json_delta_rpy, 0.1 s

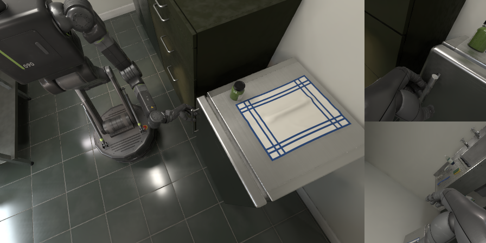R 413 -93 1370, 19 98 -6, 98 -20 -7, 96, tips 15 -12 123, 21 106 124, 4 106 125, -13 107 122, -28 104 102. L 385 522 746, 52 66 -54, 79 -61 0, 22, tips 15 -27 124, 21 -64 125, 4 -63 125, -12 -64 122, -28 -66 109. Camera 765 356 1587, -41 10 -91, 39 92 -8

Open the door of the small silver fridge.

{"left": {"grip": 0.15, "thumb": {"thumb_x": -0.3, "thumb_y": -1.2, "thumb_z": 0.0}, "index": {"index_x": 0.0, "index_y": 1.6, "index_z": 0.0}, "middle": {"middle_x": 0.0, "middle_y": 1.6, "middle_z": 0.0}, "ring": {"ring_x": 0.0, "ring_y": 1.6, "ring_z": 0.0}, "little": {"little_x": 0.0, "little_y": 1.6, "little_z": 0.0}}}
